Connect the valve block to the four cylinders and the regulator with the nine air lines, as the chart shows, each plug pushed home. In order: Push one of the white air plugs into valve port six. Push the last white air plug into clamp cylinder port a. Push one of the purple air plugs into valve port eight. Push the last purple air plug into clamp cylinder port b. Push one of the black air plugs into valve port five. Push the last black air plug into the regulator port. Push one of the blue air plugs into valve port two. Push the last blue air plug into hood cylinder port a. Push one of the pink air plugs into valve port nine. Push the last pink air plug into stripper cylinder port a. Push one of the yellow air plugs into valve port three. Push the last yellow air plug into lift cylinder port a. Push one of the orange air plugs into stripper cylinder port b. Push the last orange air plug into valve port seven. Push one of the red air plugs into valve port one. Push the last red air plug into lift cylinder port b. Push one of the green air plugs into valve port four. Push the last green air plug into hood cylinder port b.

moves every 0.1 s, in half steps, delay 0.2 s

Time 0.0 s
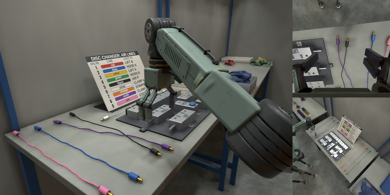C518 R510558386500600500433500426120e548539315

hold
R500496500
R500484500e500484500
R500470500e500468500
R500456500e500456500
R500448500e499452504
R500444500e499450504
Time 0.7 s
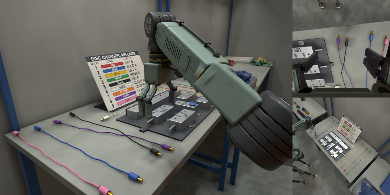C518 R510552386500600500433500426120e548533315

R500450500e500452502
R500456500e500456500
R500456500e500456500
R500456500e500456500
R500460500e500458500
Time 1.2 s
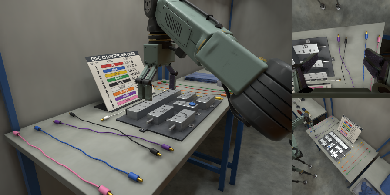C518 R510538386500600500433500426120e548521316

R500460500e500458500
R500462500e500458498
R500470500e499462496
R500486500
hold
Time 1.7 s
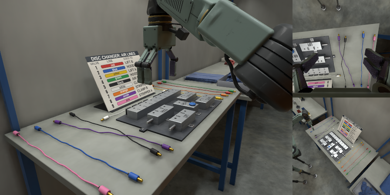C518 R510529386500600500433500426120e548510315

hold
hold
hold
R500500500
B503498506
B509493519
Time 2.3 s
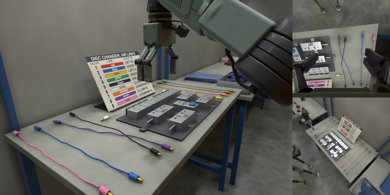C518 R510529386500600500433500426120e548510315

B517487534
B523482547
B529479558
B533477567
B536475571
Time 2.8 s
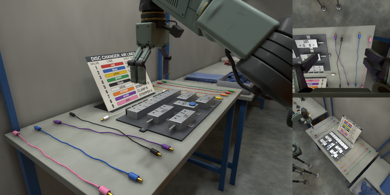C518 R501529377500600500444500417120e547510312

B536474573
B537474574
B534476570
B530479561
B525482551
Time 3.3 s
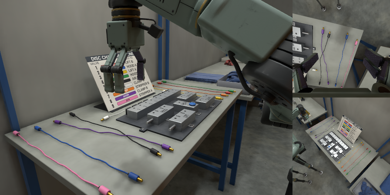C518 R485529357500600500467500406120e547510306

B519486538
B511491524
hold
hold
hold
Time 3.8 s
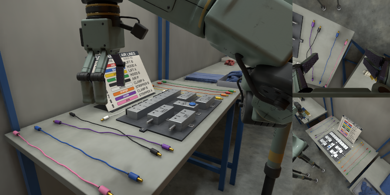C518 R480529346500600500478500402120e548510303

hold
hold
hold
R478516516492512510460
R456532534485526523460
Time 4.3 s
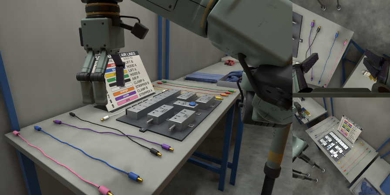C518 R480529346500600500478500402120e548510303

R437544546479538532460
R428546550476544538460e477516503
R418544560472554545460e474518505
R413542572471564549460e473528502
R413538584471570551460e471536500
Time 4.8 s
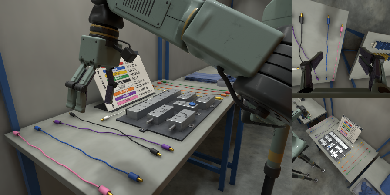C518 R465539358470594486451472417091e542513305

R417528591473572550460e473538500
R428518597475572550460e476542499
R435512605477574550461e478546497
R443504613477576550500e478548497
R452496619479576551500e478554497
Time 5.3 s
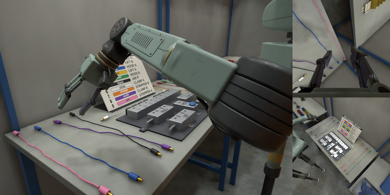C518 R444546381428569500435432467045e534523305

R464490621481574551500e478558497
R473486619483574552500e480558500
R483482617483574552500e481552502
R488482614485574552500e482534506
R495484609483576554500
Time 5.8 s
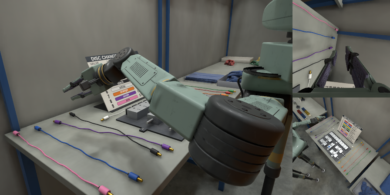C518 R436544412418537543467407517024e528535306

R502490598481572551500
R506496577483562543500
R506502560484552536500
R502502547485544532500e496362575
R508512551478552534500e481396588
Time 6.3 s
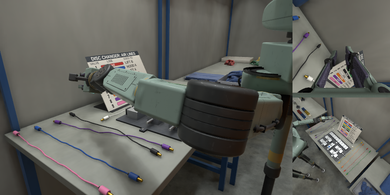C518 R436542437447518583525410536024e525519315

R515528556467562538500e465440589
R517546553460568536500e452482582
R518554549454568535500e445508576
R516560538448566534500e443520576
R516562530446564532500e445526578
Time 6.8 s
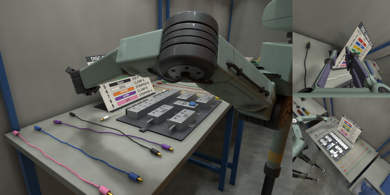C518 R439550449486533593567434534024e515507336

R512560519443560529500e450528583
R512556513439560528500e454530592
R510546508435560529500e458530603
R509536506435556527500e467526609
R510524502433556527500e476516624
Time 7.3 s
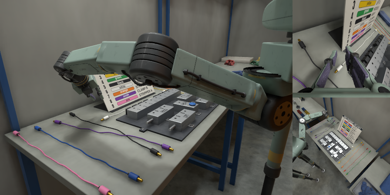C518 R443566453518580557596472509024e503514358

R510514502431556524500
R514502503430554522500
R517494506430554522500
R519492506428554520500
R517492506429554516500
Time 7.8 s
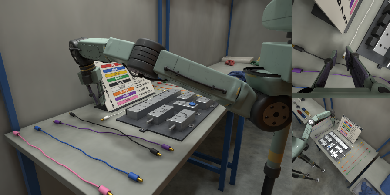C518 R446567454512599492595487473024e502515392

R515496505434550513500
R511502504441544510500
R505508503450536506500
R502512502461528502500
R500512500469522502500
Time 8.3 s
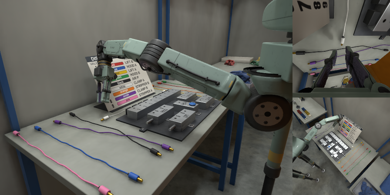C518 R448567454492584446583476450024e510518417

R498510498477518501500
R498506500484512501500
R498506500490506500500
hold
hold
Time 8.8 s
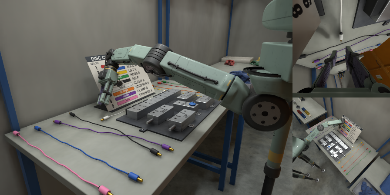C518 R448569454483572432576466445024e512522423

hold
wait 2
R507516497498502502500
R513534495495502503500
R516548493493502505500
R516550493493502505500
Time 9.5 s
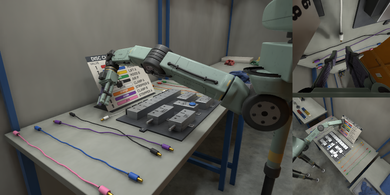C518 R449573454481570431576466445024e511522421

R516546493495502503500
R514538493497500503500e497498495
R509526496
R507516497
R502508498
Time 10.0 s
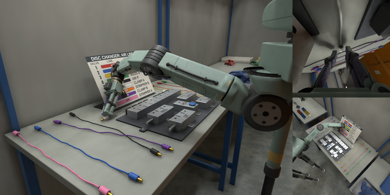C518 R453583452478566428577466445024e510522420

hold
R500502500500500498500
R500502500500500498476
hold
hold
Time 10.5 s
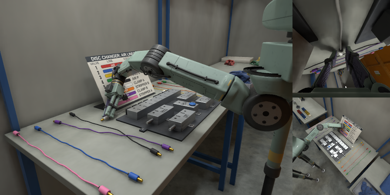C518 R453584452478567429577466445023e509522419

hold
hold
hold
hold
hold
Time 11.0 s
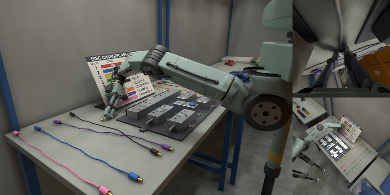C518 R453584452479567429577466445015e509522419

R495482503502498498500
R491462506507498497500
R499448506513494495500
R512448502520490494500
R523452499526486493500
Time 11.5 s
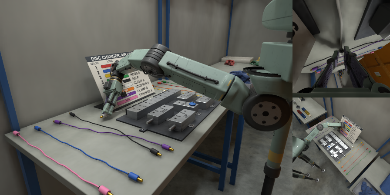C518 R452578453482570431577467445014e510520419

R532458494530486492500
R539458492534484493500e488454420
R545452491540482494500e488454403
R557444492549480492500e487458377
R569434494557476490500e485474358
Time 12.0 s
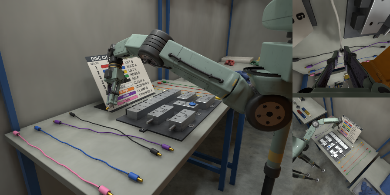C518 R461566452493588453582478448014e508507401

R583432505566468489500e481504347
R589438523570460490500e474542360
R588458556562448495500e473560404
R585480583552438497500e473562451
R577506602540434496500e475556503
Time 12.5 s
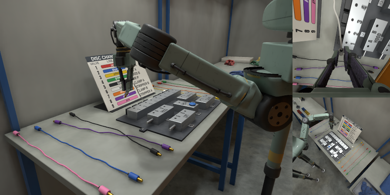C518 R484551458503599511597500475014e503510367

R570522613533434497500e484534527
R571530611533440501500e494510529
R573528599536450505500e490520527
R575524581543464509500e488530510
R570520564549478510500e490530492
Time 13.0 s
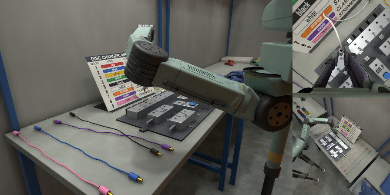C518 R503556485489591540596501526014e499518372

R566514547547490512500
R557510530541498511500
R541508521529500508500
R528506514519500506500
R515502507
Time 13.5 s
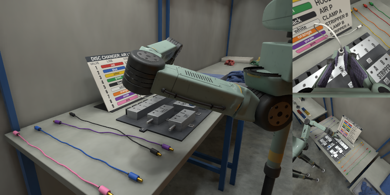C518 R517559494477571566594499533014e498523370

R506502501504500501500
hold
R500500500
hold
hold
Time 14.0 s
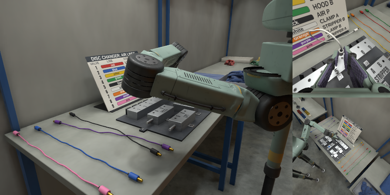C518 R518559495477569568594498533014e497524370

hold
hold
R506512499
R510522500
R508532500
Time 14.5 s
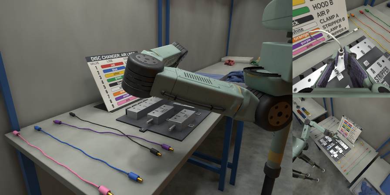C518 R518560495477569568594499533014e497524370

R504536499
R502530500
R500522500
R500516500
R500518498
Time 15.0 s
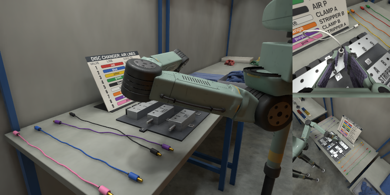C518 R519567495477569568594498533014e496527371

R500520500
R500524500498500500500
R500520500493500496500
R500520500487500495500
R498520502481500492500
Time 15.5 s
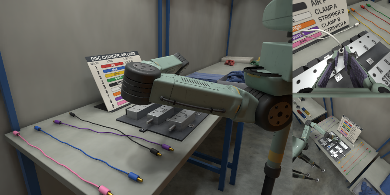C518 R519570495477569569594499533014e496529371

R500518502483500494500
R500518500489500496500
R500522500493500496500
hold
hold
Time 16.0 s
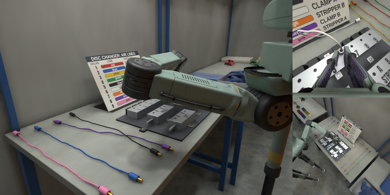C518 R519571495479575563594499533014e496527373

R500514500
R500506500
R500502500
R500502500496500499510
R500500500498500500509
hold
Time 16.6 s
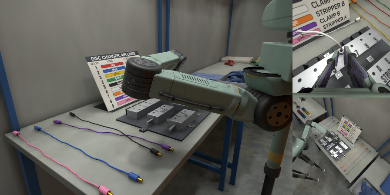C518 R519571495480576562594498533014e496526374

hold
R500496498
R505480487
R509460475498500500500
R514436474487496495500
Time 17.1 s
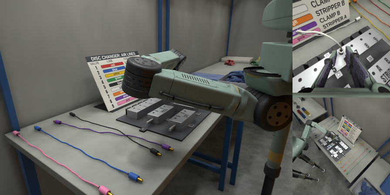C518 R519570495480577561594499533024e497525373

R517420485473492490500e516448538
R521414508457488483500e515464601
R520420531444484476500e527470653
R521430545439480471500e546462669
R520440551443474470500e566458663
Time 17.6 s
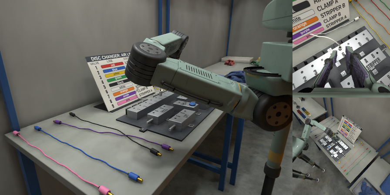C518 R524550493485592536591498541024e501516389

R519450555454466468500
R516464561462458467500
R513474566470450467500
R511482572479444465500
R511488576487436465500
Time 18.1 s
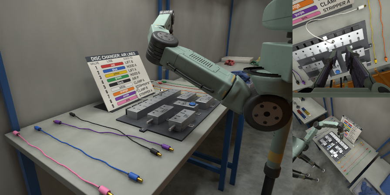C518 R528538507511599496572494569024e519510426

R509496584493428464500
R508502588502424464500
R505510591509420465500
R499516592515418468500
R494526587518420471500
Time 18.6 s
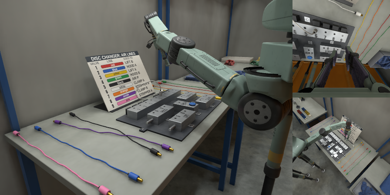C518 R531536526541591506521484596024e536516445

R494536576521424476500
R493554564525428481500
R488578549526432483500
R485598532523440487500
R487598514519456490500
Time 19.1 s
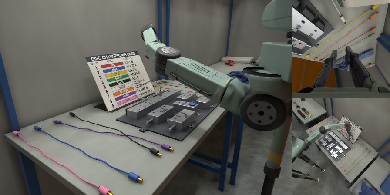C518 R529549547538576553448470580024e513527428

R489586504513468495500e466516448
R490570500511476498500
R492556498506482499500
R494538499504488499500
R496522499502492498500
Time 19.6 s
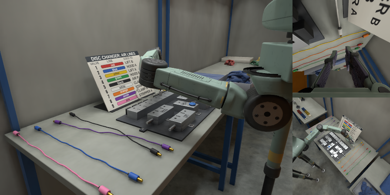C518 R526569549524567570426466558024e505532416

R500510498
hold
hold
hold
hold
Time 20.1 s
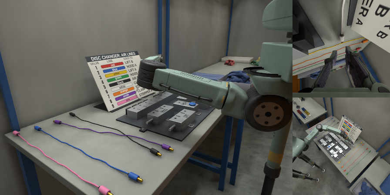C518 R526572549522566572424466555024e504532415

R491520504
R482540508
R479552510500498500500
R484546509
R489534506
R491524504
R495512503
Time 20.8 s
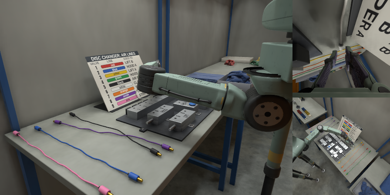C518 R522582551521566572423466555024e504539417

hold
hold
R500502500500500500476
hold
hold
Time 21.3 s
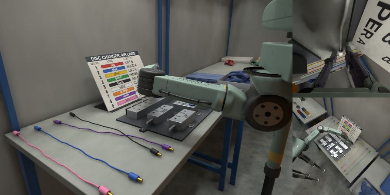C518 R521584551521566572423466554021e504539417

hold
hold
hold
hold
hold
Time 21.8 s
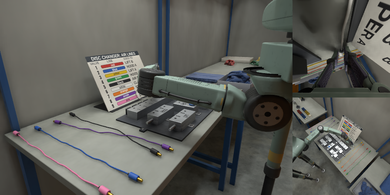C518 R521584551521566572423466554015e504540417

R505480495498500502500
R510460492495498503500
R510446490495502505500
R504444493495506503500
R495446493498512502500
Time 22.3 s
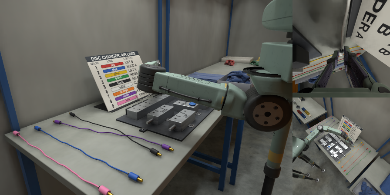C518 R523576550520569570425465556014e505534416

R491446494498516500500
R487444495500518500500
R484436497500520500500
R481424494500524500500
R482408488498530502500
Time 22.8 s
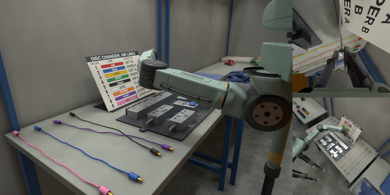C518 R520563548529569566433466566014e506532418

R491400474492538507500
R510402455485544515500
R535420432476546526500
R556440412472546537500
R569462398472544547500
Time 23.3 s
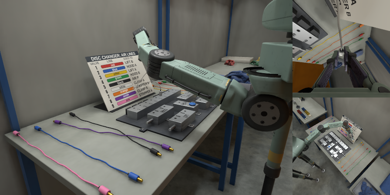C518 R522538537541581543467469589014e515521427

R576480393472544553500e507444469
R580496394478542557500e497464467
R583502399484540558500e497470467
R583506397489538561500e496478471
R585504395495540562500e498472469
